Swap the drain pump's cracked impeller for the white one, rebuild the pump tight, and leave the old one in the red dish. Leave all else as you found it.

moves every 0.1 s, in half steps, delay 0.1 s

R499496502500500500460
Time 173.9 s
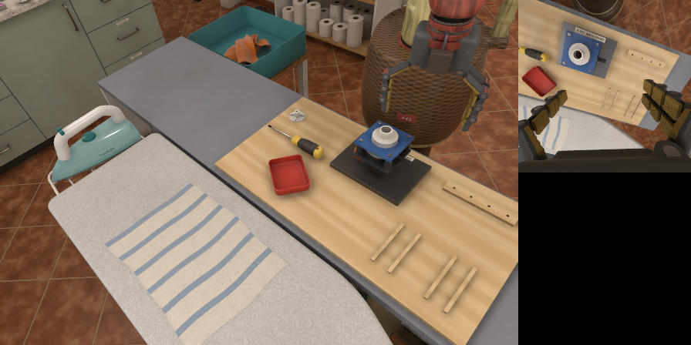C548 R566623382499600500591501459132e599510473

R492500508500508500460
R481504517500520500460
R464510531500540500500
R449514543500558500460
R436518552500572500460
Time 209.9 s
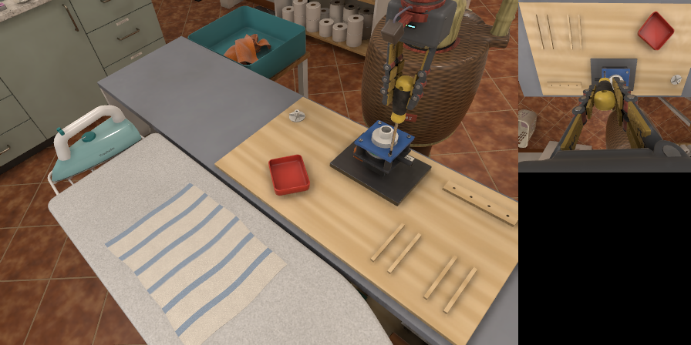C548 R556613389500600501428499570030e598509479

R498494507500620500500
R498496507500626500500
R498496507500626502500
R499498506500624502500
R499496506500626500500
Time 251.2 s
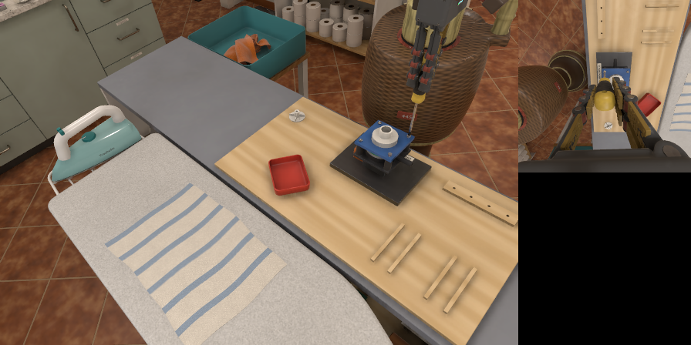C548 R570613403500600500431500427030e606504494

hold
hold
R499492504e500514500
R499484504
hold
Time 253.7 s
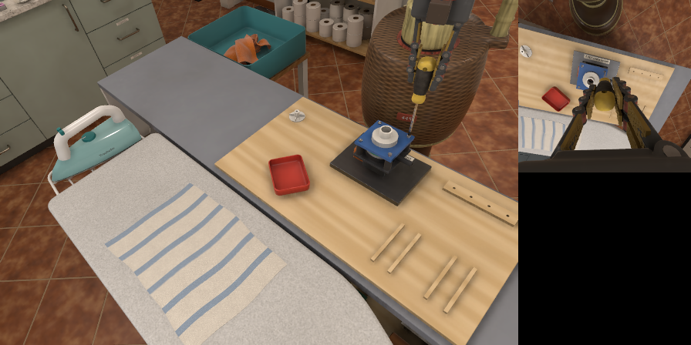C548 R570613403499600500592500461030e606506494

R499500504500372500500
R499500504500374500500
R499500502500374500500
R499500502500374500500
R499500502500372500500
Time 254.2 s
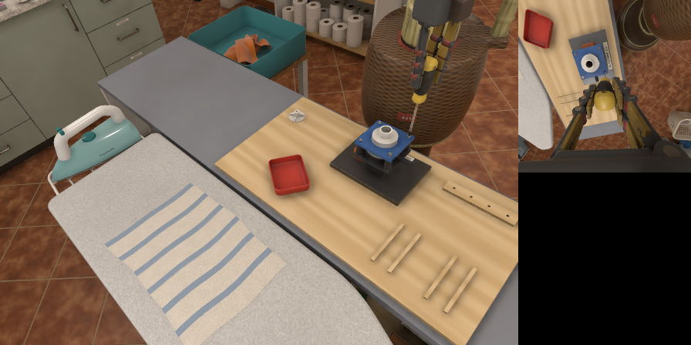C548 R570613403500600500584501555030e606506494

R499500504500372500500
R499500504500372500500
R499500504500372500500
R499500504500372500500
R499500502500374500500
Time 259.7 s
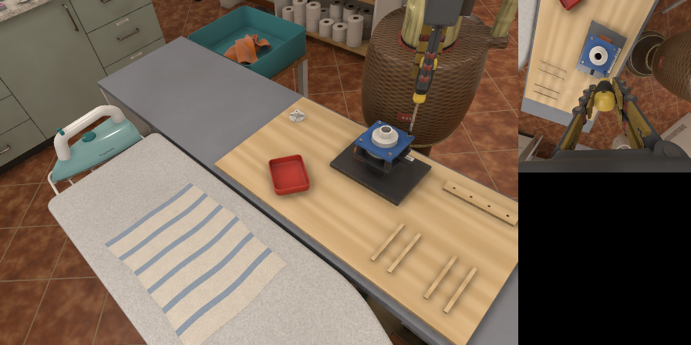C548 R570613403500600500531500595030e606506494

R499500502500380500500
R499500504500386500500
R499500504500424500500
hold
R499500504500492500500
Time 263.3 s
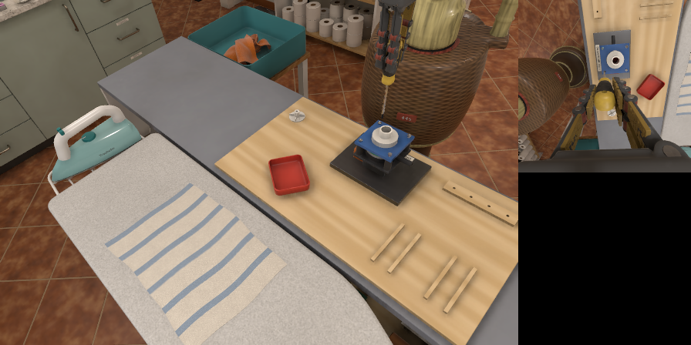C548 R557610416500600500420500441030e607504501

R495496505500624500500
R497498503500616502500
R499498502500576502500
R499496502500532500500
R501496504
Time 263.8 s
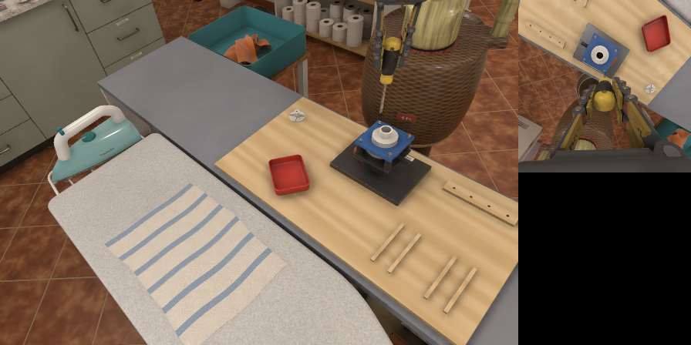C548 R556610417499600500403499523030e607504502

hold
R499498504500500500500
R499500502
R499508502
R501514504
R501516504
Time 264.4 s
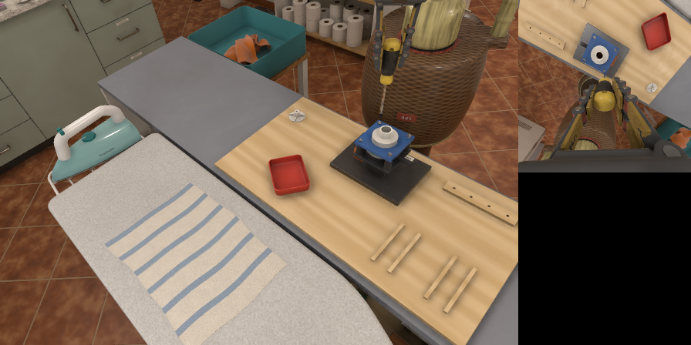C548 R556610417500600500403500524030e606505501

R500512502
R499512502
R499508504500474500500
R499504504500428500500
R501504504500390500500
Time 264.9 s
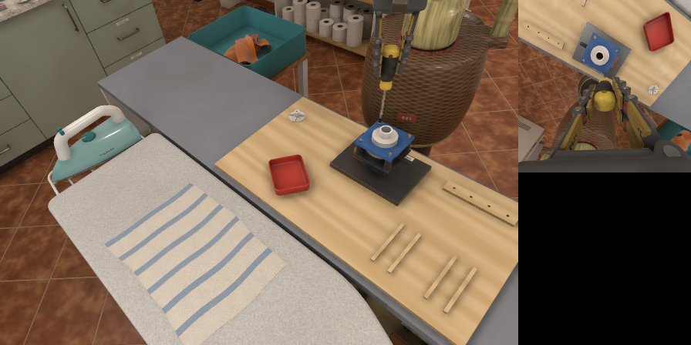C548 R556614417500600500402500519030e606505500

R501504504500376500500
R499504504498374500500
R499504504498372500500
R499504504498372500500
R501502504500372500500
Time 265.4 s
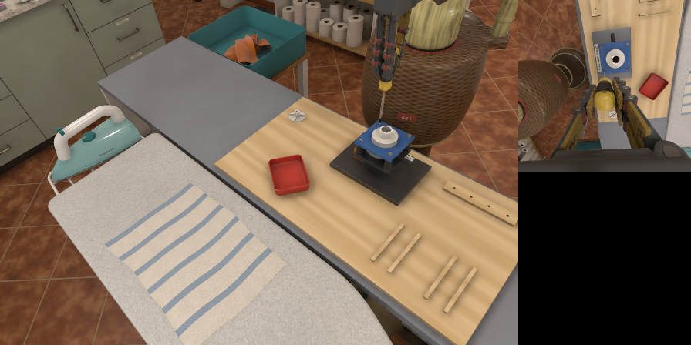C548 R556614417500600500432500427030e606505500

R501502504500400500500
R501502504500446500500
R499502504500482500500
hold
hold
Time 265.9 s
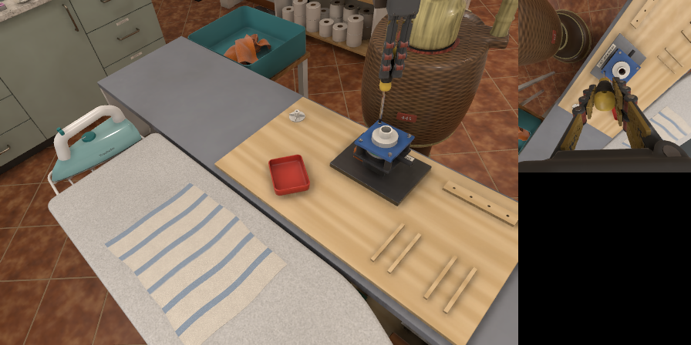C548 R556614417500600500493500400030e606505500

R501502504498452500500
R501502504498404500500
R501502504498374500500
R501502504500372500500
R499502504500372500500
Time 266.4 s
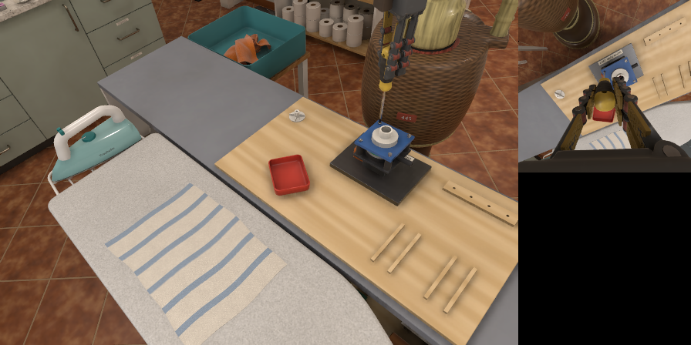C548 R556614417500600500544500410030e606505500

R499502504500372500500
R499502504498372499500
R499502504498372500500
R501502504500374500500
R501502504500372500500
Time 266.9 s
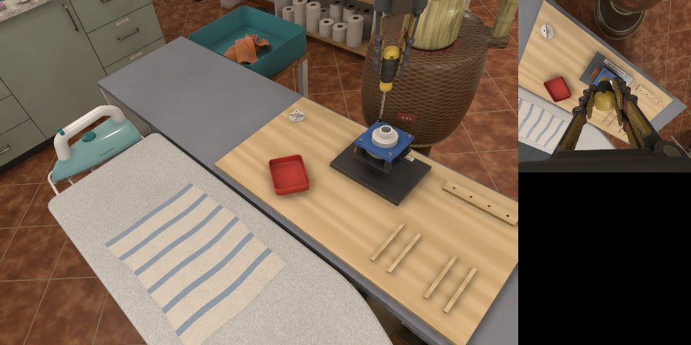C548 R556614417500600500600500498030e606505501

R499502504500372500500
R499502504500372500500
R499502504500372500500
R501502504500372500500
R501502504500372500500
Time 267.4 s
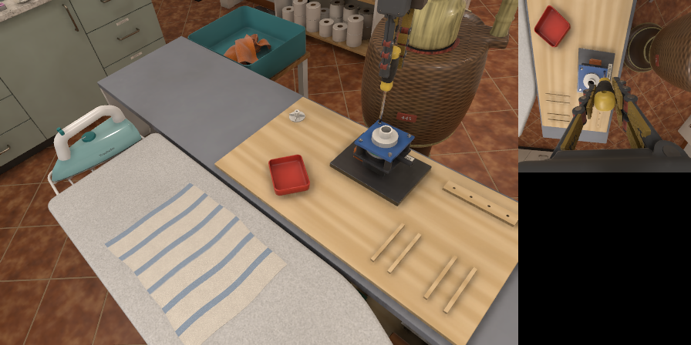C548 R556614417500600500547500588030e606505501

R501502504500372500500
R499502504500372500500
R499500504500382500500
R501496504500422500500
R501492504500474500500
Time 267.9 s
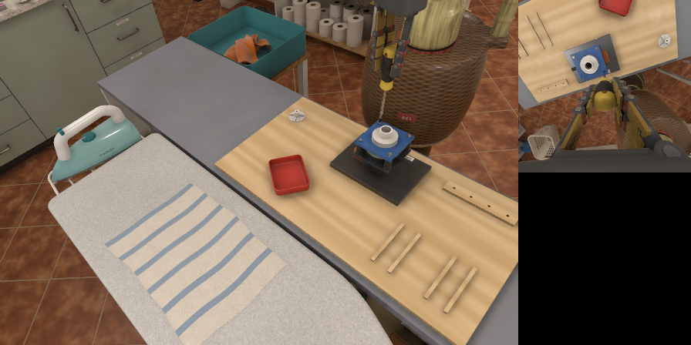C548 R556614417500600500453500588030e606505501

R501492504500540500500
R499492504502592500500
R499496504502620500500
R499496502500626500500
R500496502500626500500
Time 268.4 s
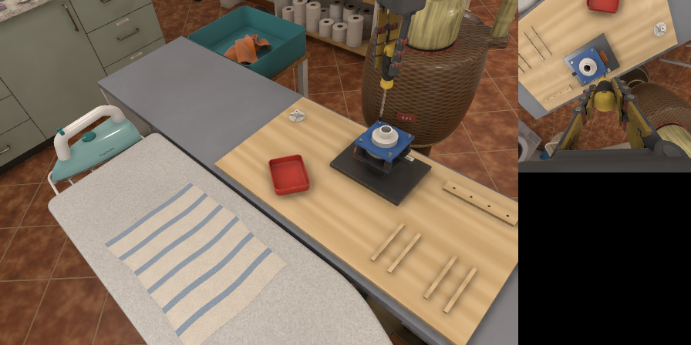C548 R556613417500600500479500598030e606505501

R501496504500626500500
R501498504502626500500
R501498504502626500500
R500496502502626500500
R500496502500626500500
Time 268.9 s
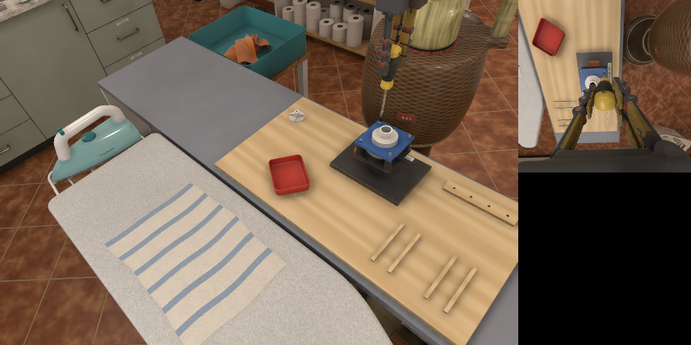C548 R556613417500600500577500563030e606505501

R500496502500626500500
R501498504500626500500
R499496502502624500500
R499498502502624500500
R499496502502626500500
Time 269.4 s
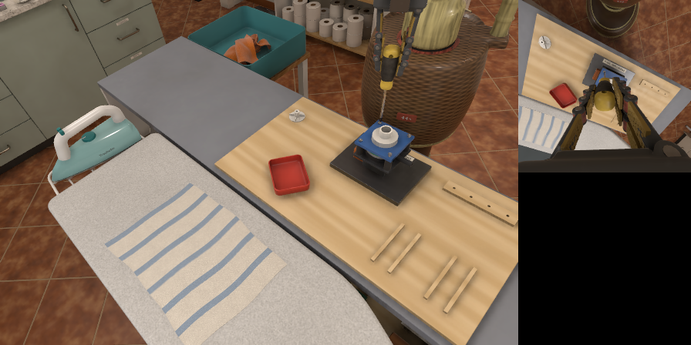C548 R557613417500600500592500461030e606505501

R500498502500626500500
R500496502500626500500
R501496504500626500500
R499496502500626500500
R499496502500626500500
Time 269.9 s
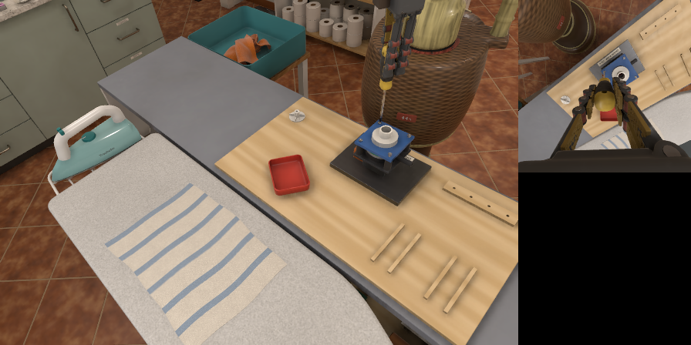C548 R557613417500600500519500402030e606505501

R499498502502626500500
R500498502502618500500
R500502502500578500500
R500504502500534502500
R501504504500506500500
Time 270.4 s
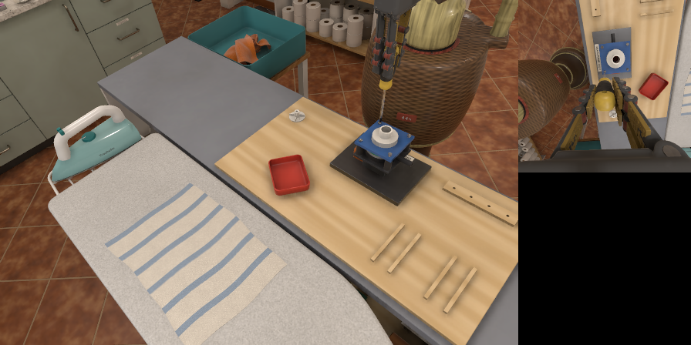C548 R556613417500600500424500435030e606505501

hold
hold
hold
R501502504500450500500
R501502504500402500500
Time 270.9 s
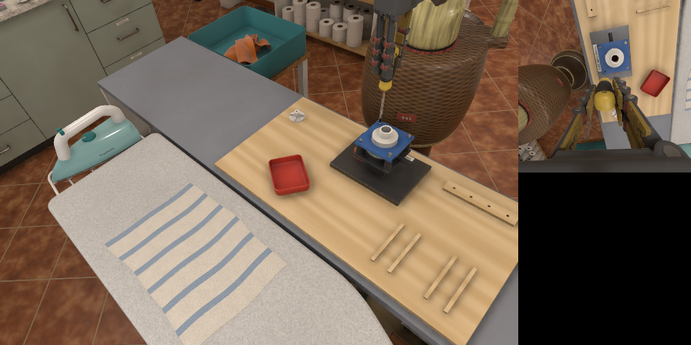C548 R556614417500600500420500440030e606505500

R501502504498376500500
R499502504500374498500
R499502504500372498500
R499502504500370500500
R501502504500370500500
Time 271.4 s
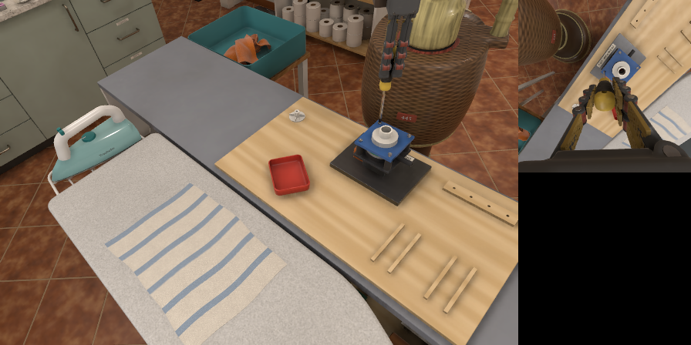C548 R556614417500600500503500400030e606505501

R501502504500372500500
R501502504500372500500
R499502504500372498500
R499502504500372498500
R499502504500372500500
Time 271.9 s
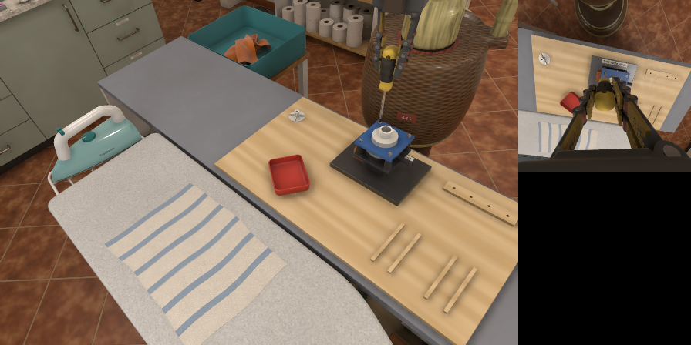C548 R556614417500600500590500457030e606505501

R501502504500372500500
R501502504500372500500
R499502502500372500500
R499502502500372500500
R499502504500372500500
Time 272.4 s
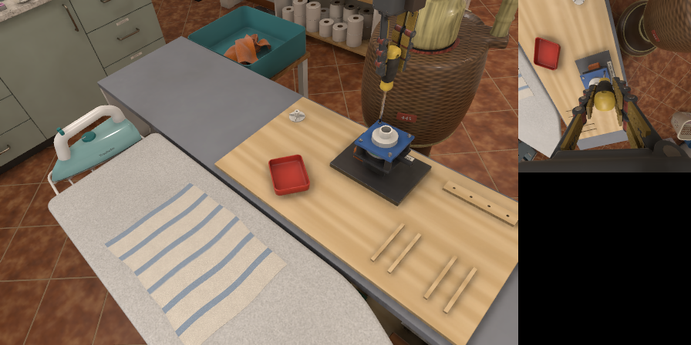C548 R556614417500600500580500560030e606505501

R501502504500372500500
R501502504500372500500
R501502504500370500500
R499502504500370500500
R499502504500380500500
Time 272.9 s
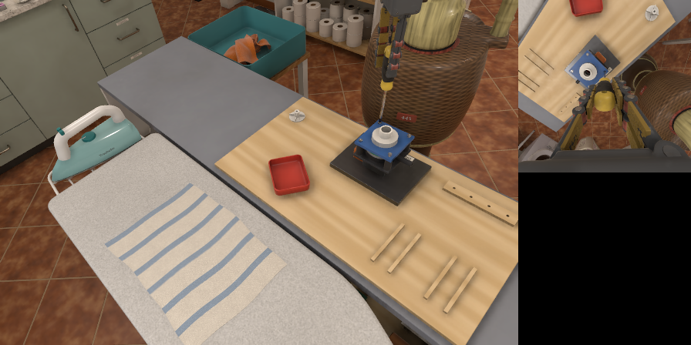C548 R556614417500600500495500600030e606505501

R499496504500420500500
R501492504500474500500
R501492504500540500500
R501494504502592500500
R499496504502620500500
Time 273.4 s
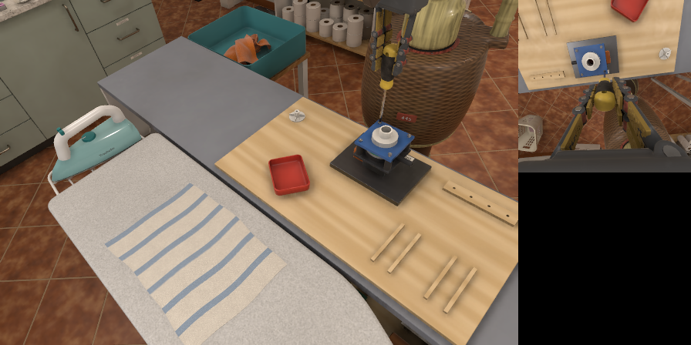C548 R556613417500600500442500582030e606505501

R499496502502626500500
R499496502500626500500
R500496502500624502500
R501496504500626502500
R501498504502626500500
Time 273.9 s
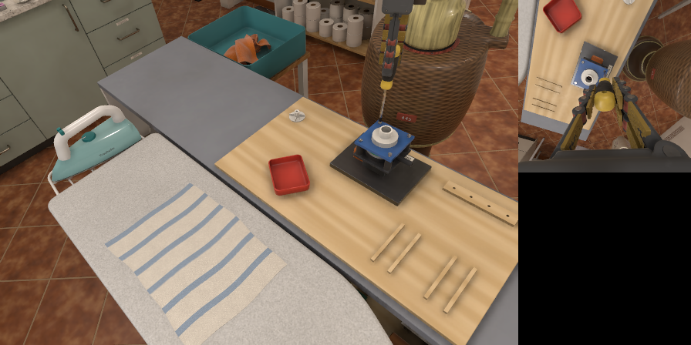C548 R556613417500600500533500594030e606505501

R500498502502626500500
R500498502502626500500
R500496502500626500500
R501496504500626500500
R501496504500626500500
